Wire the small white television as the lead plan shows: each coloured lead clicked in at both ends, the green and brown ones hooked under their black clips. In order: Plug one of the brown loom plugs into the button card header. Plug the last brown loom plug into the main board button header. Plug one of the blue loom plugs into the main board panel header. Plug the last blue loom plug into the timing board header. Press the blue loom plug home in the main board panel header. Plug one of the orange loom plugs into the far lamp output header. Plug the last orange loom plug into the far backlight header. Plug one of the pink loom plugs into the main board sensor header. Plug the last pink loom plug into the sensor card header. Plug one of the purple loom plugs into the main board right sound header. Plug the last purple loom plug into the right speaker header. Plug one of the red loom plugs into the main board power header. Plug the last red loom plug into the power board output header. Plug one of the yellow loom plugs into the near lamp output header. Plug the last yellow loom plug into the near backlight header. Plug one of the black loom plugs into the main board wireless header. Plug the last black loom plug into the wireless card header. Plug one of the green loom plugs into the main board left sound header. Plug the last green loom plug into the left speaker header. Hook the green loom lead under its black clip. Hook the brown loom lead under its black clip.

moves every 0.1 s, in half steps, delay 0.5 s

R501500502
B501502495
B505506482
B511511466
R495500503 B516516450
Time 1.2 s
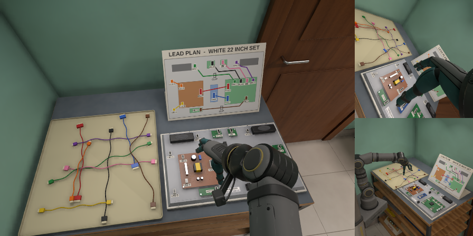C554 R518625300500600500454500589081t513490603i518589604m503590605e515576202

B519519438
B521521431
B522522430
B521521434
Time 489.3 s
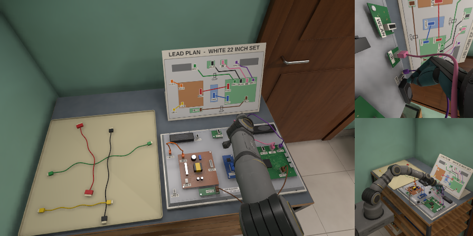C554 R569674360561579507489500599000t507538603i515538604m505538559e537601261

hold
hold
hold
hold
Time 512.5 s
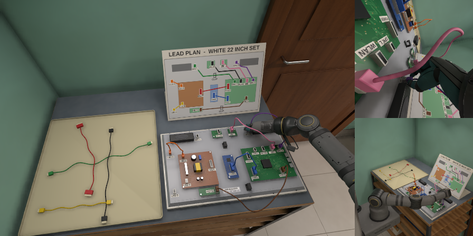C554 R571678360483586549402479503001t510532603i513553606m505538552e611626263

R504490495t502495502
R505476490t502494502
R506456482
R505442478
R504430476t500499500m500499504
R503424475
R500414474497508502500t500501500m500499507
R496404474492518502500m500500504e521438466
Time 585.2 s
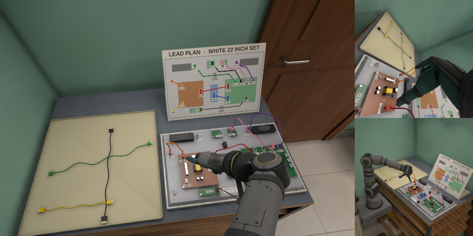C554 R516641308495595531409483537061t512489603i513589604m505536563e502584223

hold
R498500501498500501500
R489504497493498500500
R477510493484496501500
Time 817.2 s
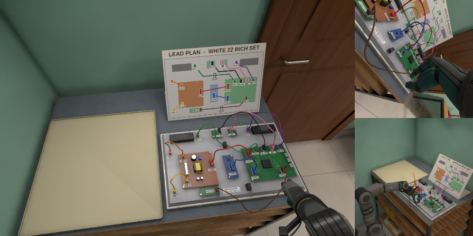C554 R576663288536593501491502600008t512524605i513553606m505537562e581599188

R485542495
R501530497
hold
hold
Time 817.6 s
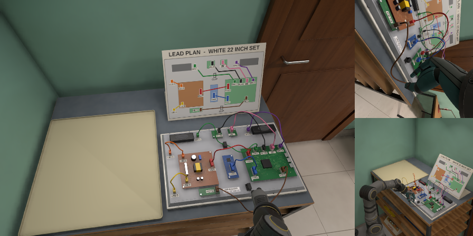C554 R561671285548588498494505600009t512524605i513554606m505537562e581599197

hold
hold
hold
hold
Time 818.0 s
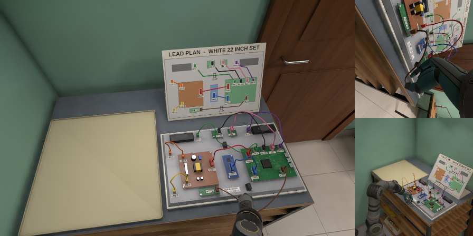C554 R556678284553585497496506600009t512524605i513554606m505537562e581600206

R503500501
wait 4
R501498502
hold
hold
hold
R506506501
R510512501
R513518502
R513518502
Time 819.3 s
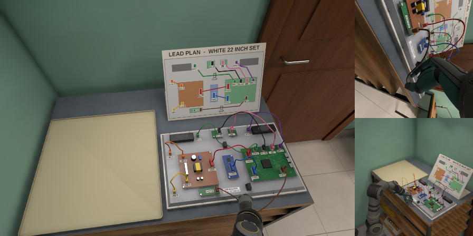C554 R557679284553585497495506600009t512524605i513554606m505537562e581600206

R510514501
hold
R503502501
hold
hold
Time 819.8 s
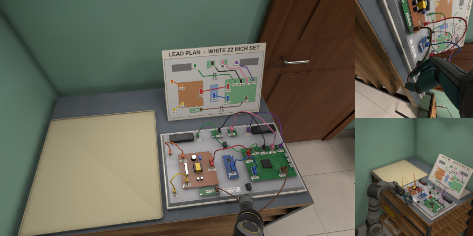C554 R558680284553585497495506600009t512524605i513554606m505537562e581600206

Rt501506500i501494500
hold
Rt500506500i500494500
Rt500505500i501494500
Rt500505500i501494500
Rt500505500i501493499
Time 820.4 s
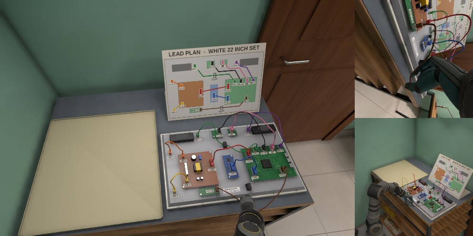C554 R559682284553585497495506600009t512524605i513554606m505537562e581600207

Rt500505500i501493498
Rt500507500i501493498
Rt500507499
Rt500507498i501493498
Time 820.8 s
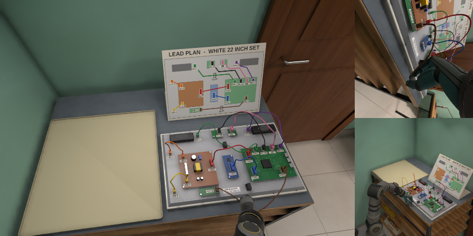C554 R559682284553585497495506600000t513530605i513548606m505537562e581600207

Rt501512496i502486495m500500498
Rt501516494i503483493m500500497
hold
Rm500500497
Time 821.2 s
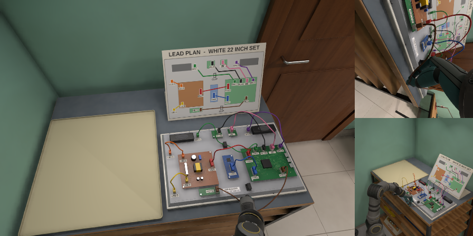C554 R559682284553585497495506600000t513533606i514545606m505537562e581600207

Rt501515495
Rm500500497
hold
Rm500500497
hold
Rm500500498
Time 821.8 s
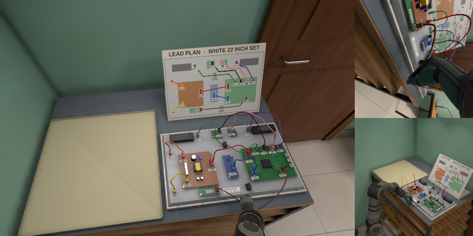C554 R559682284553585497495506600000t513535605i514544606m505537558e581600207

Rm500501498
R502496503500500504500
R502484508500500519500
R504472514498498534500
R504462518497496544500
R502460522497494549500
R501464528500494549500
R500468531500494549500
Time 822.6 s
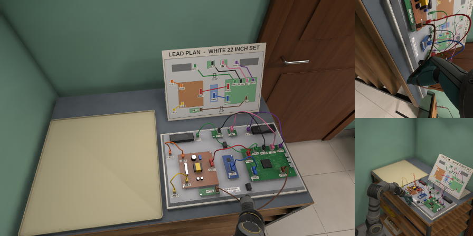C554 R559682284552585497495506600000t513535605i514545606m505538553e581600207

R501474532498494550500
R499478533498494550500
R499484533499496548500
R498494532499496545500
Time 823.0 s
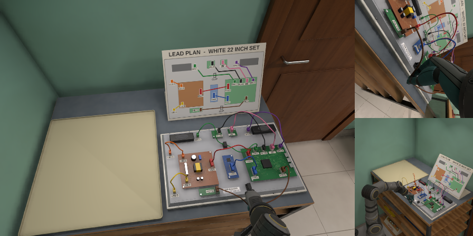C554 R558676286530595496492507599000t513535605i514545606m505538553e581599199

R500512526500496538500
R502530522500496531500
R502542518500498523500
R501544513499500517500
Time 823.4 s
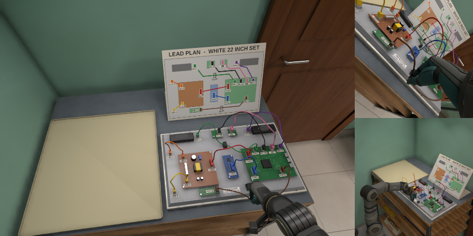C554 R557672291502600496487504599000t513535605i514545606m505538553e582599196

R501536509499500510500
R501528509
R498516513
R498510520
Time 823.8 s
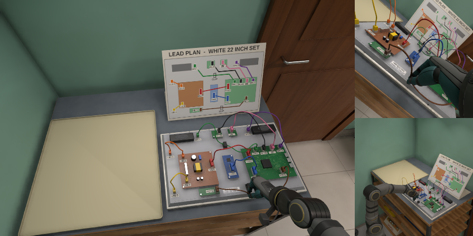C554 R556675296480598496484501599000t513535605i514544606m505538553e584599202

R497504525
R497502530t501513495i503485494m500500499
R497502533t501514495i503484494
R496502531t501512496i502488495
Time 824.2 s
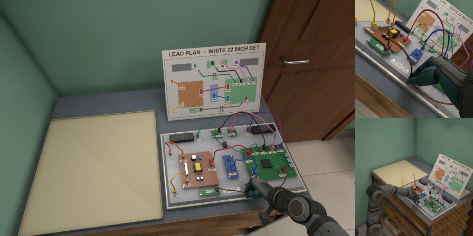C554 R556680297476597496484500599000t513535605i514544606m505538553e585599205

R497504525i502491497m500500502
hold
Rm500499503
R499504510
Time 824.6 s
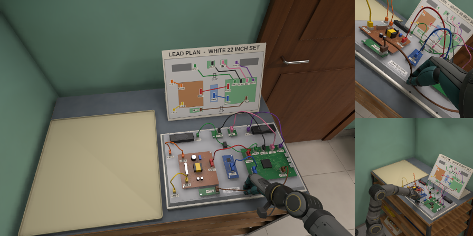C554 R556681301476597495484501599000t513533606i514543605m505538553e585600209

hold
Rm500500501
hold
hold
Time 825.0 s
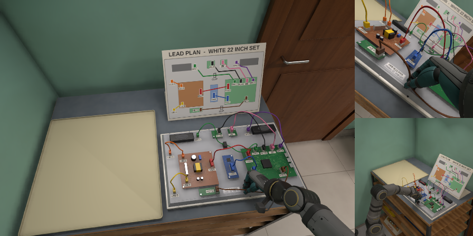C554 R556681303476597495484501599000t513524607i516535603m505537555e586601212

hold
R500502504
R500500500
R501498497
R500498500503498501500
R498498504503492501500
R498500508501484502500
R498500513500480500500
R498500513500478500500t502517495i500494497
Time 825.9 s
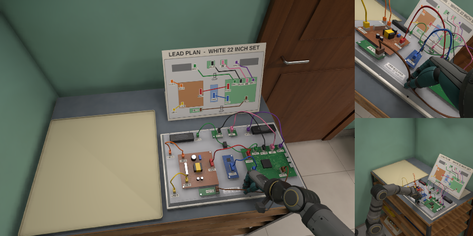C554 R556681303476597495484501599000t513524607i516535603m505537556e586601211

R499500510500484500500t503516495i500491496m500500499
Rt503517495m500500498
Rt503515496i500492497
Rt503512497i500495498
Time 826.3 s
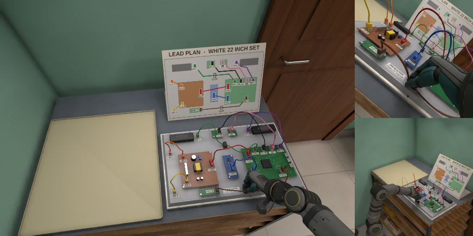C554 R555680303476597495479500598000t511531606i516538604m505537556e586601212

Rm500500501
Ri501494498
hold
hold
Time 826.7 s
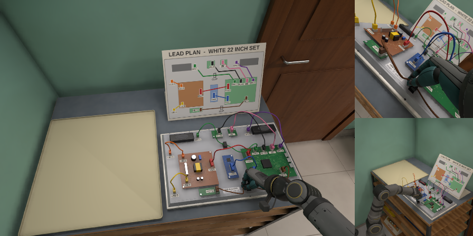C554 R555680305476597493471500596000t510532606i516539604m505537555e587602214

hold
hold
Rm500500501
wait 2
Rt504510497i501496498
Rt504503499i500502500m500500503
Rt503496499i498511501m500500505
Rt503494498i498514501m500500505
Rt503493499i498514500
Rt501495499i499508500
Ri499503500m500500501
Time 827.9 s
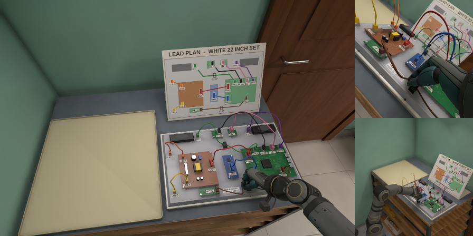C554 R555680305476597493470500596000t509532606i515540605m505537556e587602214

hold
Ri500499500
hold
hold
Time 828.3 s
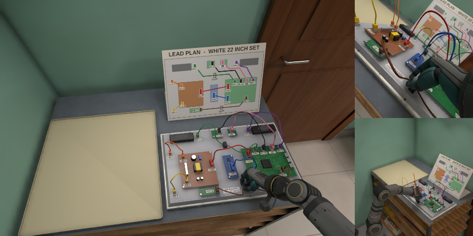C554 R555680305476597493470500596004t512527604i513551605m505537562e587602214

R500488500
R500474500
R496456498
R493444493
R492432486501500497500
R493426481501502494500
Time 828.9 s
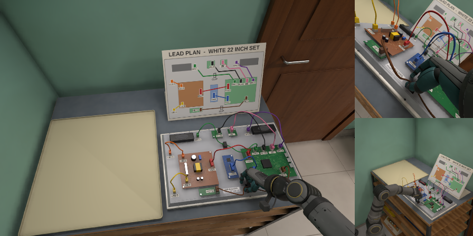C554 R555680305476597493470500596007t513525604i513553605m505537562e587602214

R495420473504508483500
R495418465507514472500
R495416458509516464500
R496420460509518464500
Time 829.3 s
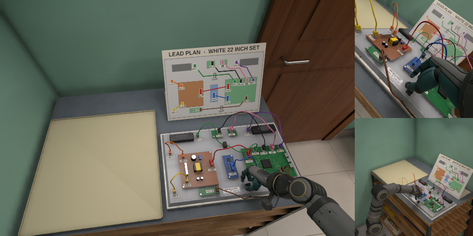C554 R554674304476597493470500596007t513525604i513553605m505537562e586601212

R499442472508514474500
R502468487
hold
hold
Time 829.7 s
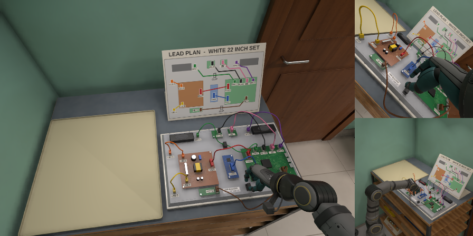C554 R553661299486599496475501597007t513525604i513553605m505537562e584599203

hold
hold
hold
hold
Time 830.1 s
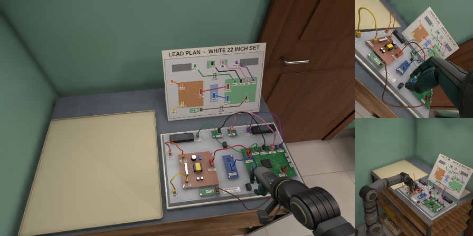C554 R553652295500600500482500598007t513525604i513553605m505537562e583599195

hold
R488506503500516500500t500499500i500502500
R476510503500532500500
R464514503500544500500
R461514505500548500500
R458516505500548500500
R458516505500550500500
R456516506500550500500
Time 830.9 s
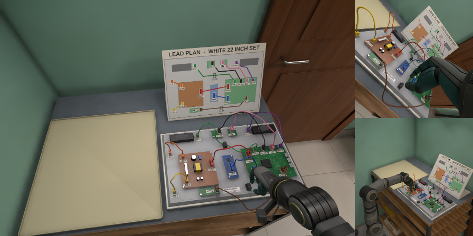C554 R553652295500600500486500599008t513525604i513554605m505537562e583599195

R455518507500550500500
R455520507501550502500
R458524505503546501500
R469534503502532499500
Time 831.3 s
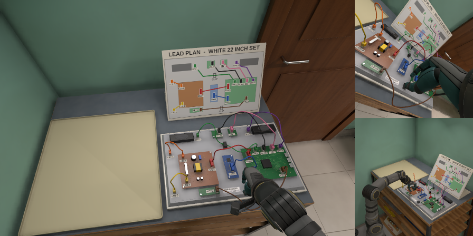C554 R545655295500600499516501599009t513524604i513555605m505537563e582599201

R482540502500518500500
R494534501
hold
hold
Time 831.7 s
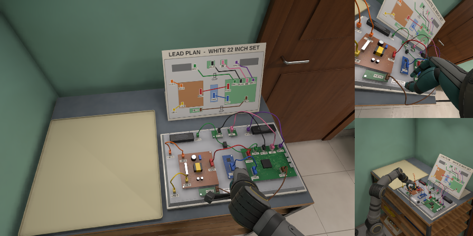C554 R539658296500600499540501592009t513524604i513555605m505537563e581601210

hold
hold
hold
hold
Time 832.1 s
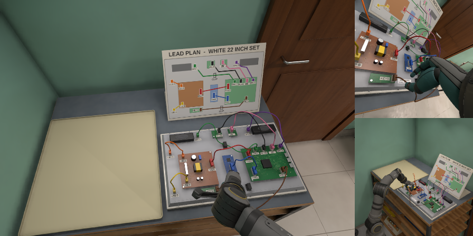C554 R535664297500600500550500586009t513524604i513555605m505537563e578603217

hold
R501508502
R501518502
R504526502
R504526502
R504518502
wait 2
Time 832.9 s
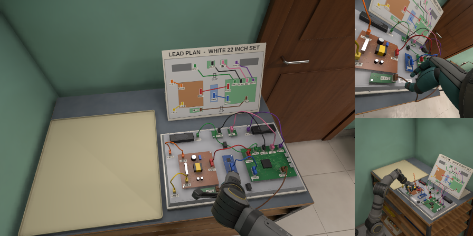C554 R535664297500600500550500586009t513524604i513555605m505537563e578603217

hold
Rt500502500i500498500
R500500500t500504500i500496500
Ri500496500
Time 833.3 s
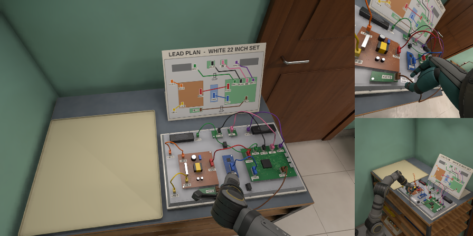C554 R535668297500600500550500586009t513524604i513555605m505537563e578603218

Rt500503500i500495500
Rt500503500i501495500
Rt500503500i501495500
Rt500503500i501495500
Rt500503501i500495500
Rt499503500i500495499
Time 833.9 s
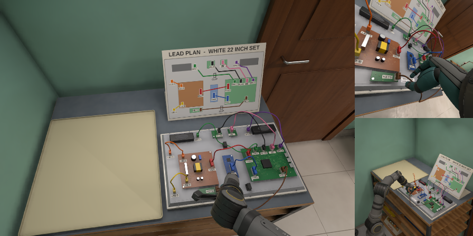C554 R535668297500600500550500586005t513527604i513552605m505537563e578603218

Rt500504500i501495499
Rt500505500i501495499
Rt500505500
Rt500506500
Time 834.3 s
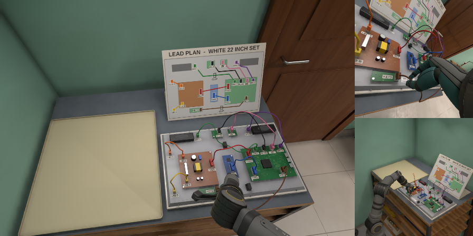C554 R535668297500600500550500586000t513530604i514546606m505537563e578603218

Rt500507499
Rt500506498
Rt501510496i501491497m500500498
Rt501513495i502487495m500500497
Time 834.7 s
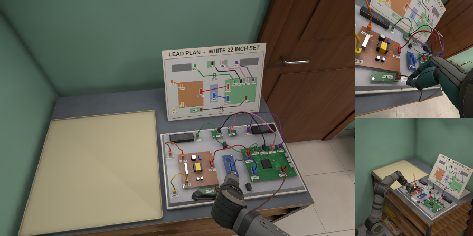C554 R535668297500600500550500586000t513533605i514543605m505537563e578603218

hold
Rm500500497
Rt501514495
Rm500500497
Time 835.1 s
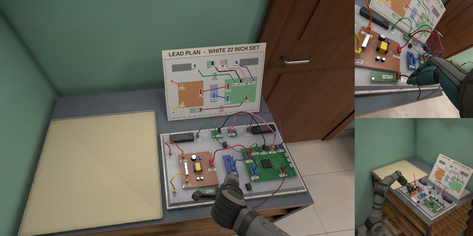C554 R535668297500600500550500586000t513535606i514543606m505537563e578603218

hold
Rm500500497
hold
Rm500500498
Rm500500498
R503498501t501511496i501491496m500500499
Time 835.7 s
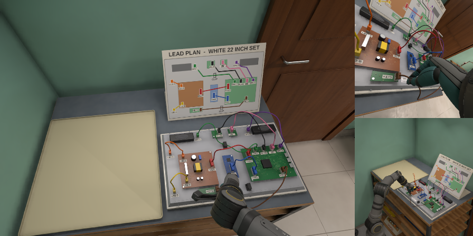C554 R535668297500600500550500586000t513535605i514542605m505537557e578603218

R503494501t501503498i500500499m500499504
Rt500495499i498510501m500499508
Rt500493499i499511500m500500508
Rt500493499i499513500
R501498502t500496500i499507499
Ri500503500
hold
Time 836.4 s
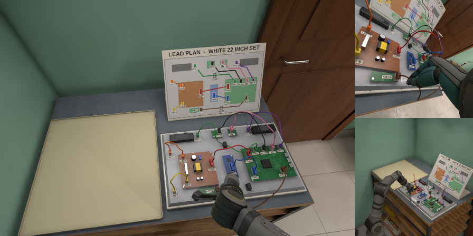C554 R535668297500600500550500587000t513532605i514542605m505536558e578603218

Ri500499500
hold
hold
hold
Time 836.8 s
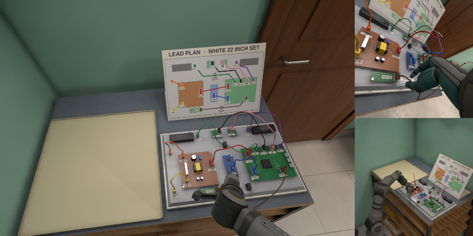C554 R535668297500600500550500586006t513526604i513553605m505537563e578603218

hold
hold
hold
R501496497
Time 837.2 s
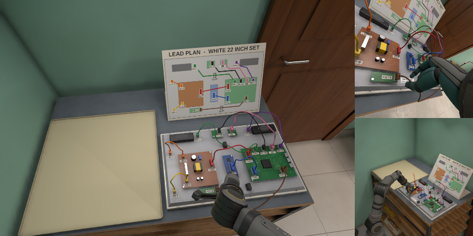C554 R535668297500600500550500586005t513526605i513552605m505537563e578603218

R500494496
hold
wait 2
Rt500503500i500497500
Rt500505500i501495500
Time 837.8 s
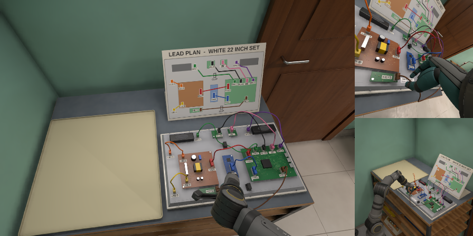C554 R535667297500600500550500586005t513526605i513552605m505537563e578603218

Rt500505500
Rt500505500i501495500
Rt500505500i500495500
Rt500505500i500495500
Rt500506500i501494499
Rt500507499i501493498
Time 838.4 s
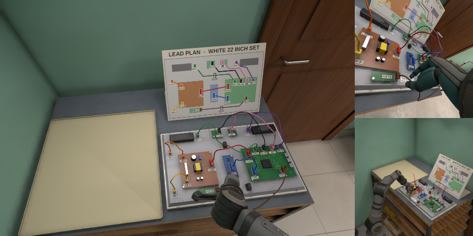C554 R535667296500600500550500586001t513529605i514549605m505537563e578603217

Rt500508499i501496499
Rt500509497i501491497m500500499
Rt501512495i502487495m500500497
Rt501513496i503485495
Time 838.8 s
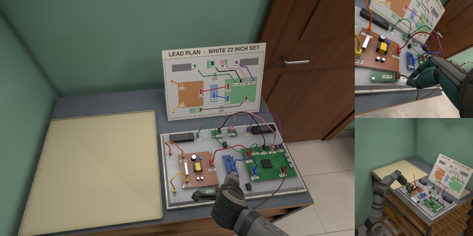C554 R535667296500600500550500586000t513532605i514545606m505537563e578603217

Rm500500497
Ri501486495m500500497
Ri498487495
Rm500500497
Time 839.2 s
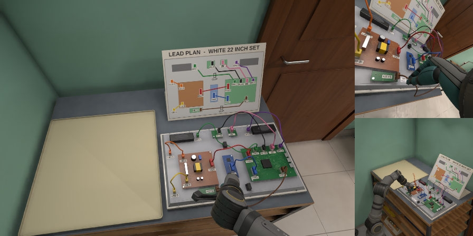C554 R535667296500600500550500586000t513534606i513546606m505537562e578603217

hold
Rm500500498
Rm500500498
Rm500500498
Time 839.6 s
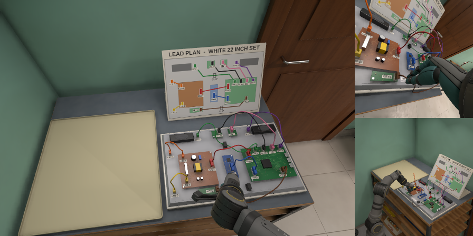C554 R535667296500600500550500586000t515534606i518544606m505537559e578603217

Rm500500498
Rm500501498
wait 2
R501502502t501511496i501489496m500500501
R502504503t500504498i499496498m500499504
Rt500496499i498504500m500500505
Rt500494499i498507500m500499507
